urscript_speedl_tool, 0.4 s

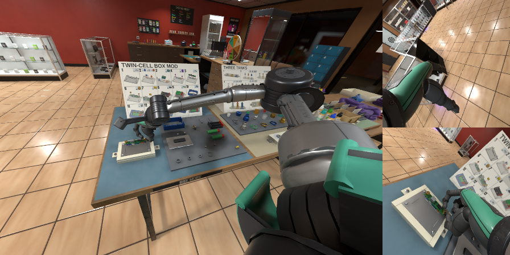R -156 364 398, -4 100 4, -61 -6 79, 0, tips 9 36 106, 28 57 109, 7 44 72, -10 41 65, -21 40 58. L -543 102 -3, 0 100 0, 95 0 -31, 96, tips 15 12 123, 21 -106 124, 4 -106 125, -13 -107 122, -28 -104 102. Base. Head -40 30. Camera 400, 5 59 81, 100 -9 0

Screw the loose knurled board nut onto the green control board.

speedl(in_tool([0.000, 0.000, 0.000, 0.00, 0.00, 0.00]), a=5) # right
rq_move(255) # right
set_thumb([0.011, 0.009, -0.002]) # right
set_index([-0.008, -0.009, -0.002]) # right
set_middle([0.000, 0.000, 0.000]) # right
set_ring([0.000, 0.000, 0.000]) # right
set_little([0.000, 0.000, 0.000]) # right
speedl(in_tool([0.000, 0.000, 0.000, 0.00, 0.00, 0.00]), a=5) # left
rq_move(0) # left
set_thumb([0.000, 0.000, 0.000]) # left
set_index([0.000, 0.000, 0.000]) # left
set_middle([0.000, 0.000, 0.000]) # left
set_ring([0.000, 0.000, 0.000]) # left
set_little([0.000, 0.000, 0.000]) # left
set_base([0.000, 0.000, 0.000])
set_head([0.00, 0.00])
